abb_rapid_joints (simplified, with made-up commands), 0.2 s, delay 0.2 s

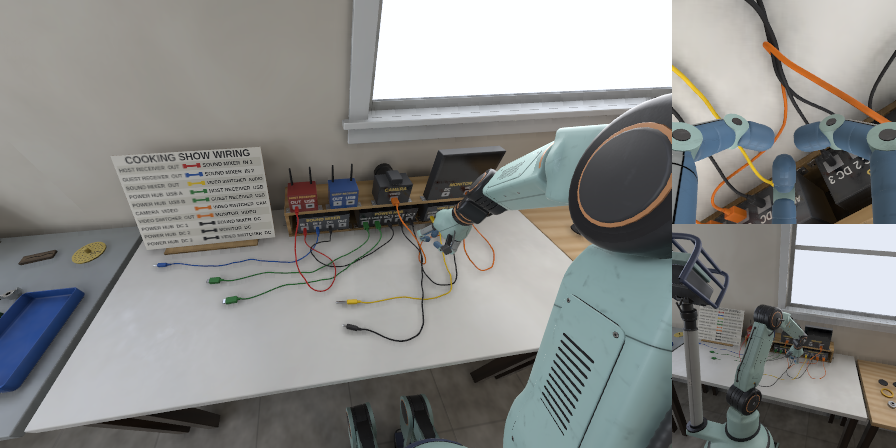R joints 24 14 109 29 37 -71, 468 -155 72, 30 10 -95, 86 41 32, 18, tips 0 -17 133, 15 8 132, -14 8 132. Torso joints 164. Base. Head -8 45. Camera 61 199 596, 70 -10 -71, -14 -99 0
MoveAbsJ [24.5,13.8,108.7,29.2,37.0,-70.7], v10, fine, tool0;
g_MoveTo 17.5;
Set_thumb [0.0,-16.7,132.9];
Set_index [14.5,8.5,132.4];
Set_middle [-14.4,8.5,132.5];
Set_torso [163.7];
Set_base [0.0,0.0,0.0];
Set_head [-8.0,45.1];

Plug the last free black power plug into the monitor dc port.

MoveAbsJ [19.8,6.7,119.1,30.0,38.7,-83.7], v300, fine, tool0;
g_MoveTo 17.6;
Set_thumb [0.0,-17.0,132.8];
Set_index [14.8,9.0,132.6];
Set_middle [-14.7,8.7,132.7];
